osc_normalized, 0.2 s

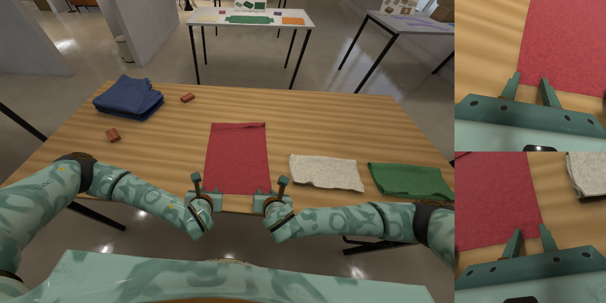R 373 -111 858, 68 2 -73, 3 -100 0, 36. L 364 93 858, 68 1 -74, 2 -100 0, 42. Base. Camera 121 6 1422, 60 5 -80, 8 -100 0

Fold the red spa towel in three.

[-0.001, 0.011, 0.006, 0.001, -0.010, -0.006, 0.43, 0.000, -0.012, 0.000, 0.001, -0.011, 0.000, 0.42, 0.000, 0.000, 0.000]
